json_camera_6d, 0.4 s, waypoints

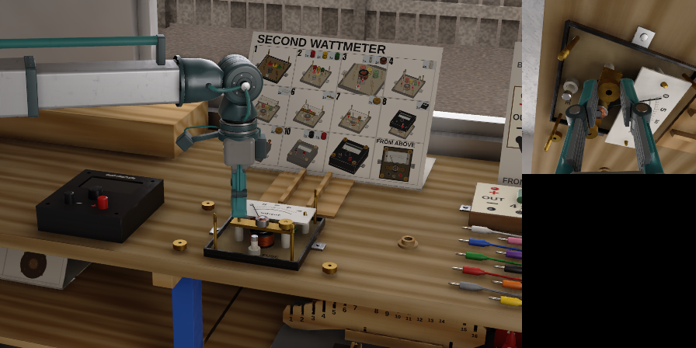R -39 54 1526, -1 93 38, -7 -38 92, 23. Base. Camera 702, 1 -93 -38
{"arm": {"position": [-0.039, 0.054, 1.526], "rotation": [-0.998, 0.020, -0.066, -0.069, -0.377, 0.924], "gripper": 0.023}, "base": [0.000, 0.000, 0.000]}

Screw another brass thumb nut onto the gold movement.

{"arm": {"position": [-0.039, 0.065, 1.531], "rotation": [-0.998, 0.019, -0.066, -0.068, -0.377, 0.924], "gripper": 0.013}, "base": [0.000, 0.000, 0.000]}
